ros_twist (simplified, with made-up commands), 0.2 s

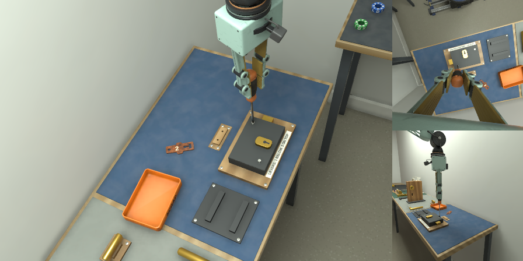R 955 -267 215, -1 -1 -100, 39 92 -1, 32. Camera 683 346 990, 35 -46 -82, -88 -45 -13

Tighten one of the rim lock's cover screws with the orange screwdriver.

twist: {linear: {x: 0.000, y: 0.000, z: 0.000}, angular: {x: -0.01, y: 0.00, z: -1.55}}
gripper: {position: 0.000}
